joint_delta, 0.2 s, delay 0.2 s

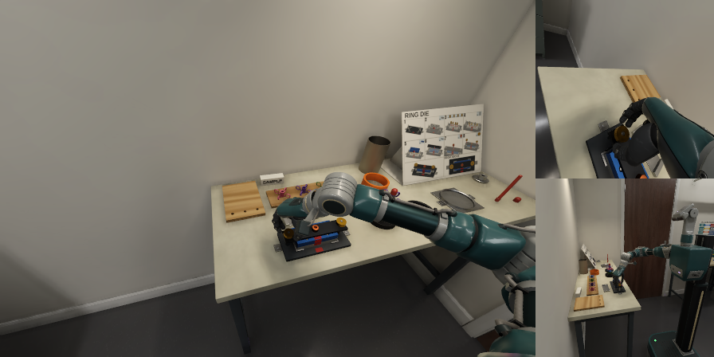R joints 65 66 -70 122 69 -59 18, 480 -149 71, -2 -2 -100, 78 63 -2, 37, tips 15 21 124, 23 73 125, 6 73 125, -10 40 66, -21 39 59. Torso joints 618. Base. Head -11 38. Camera 137 -21 552, 77 -15 -62, -19 -98 0

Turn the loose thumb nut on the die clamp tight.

R503496507433682518199473t500503500i500491500m500494500r500500499l499500500 B500500500 E501500
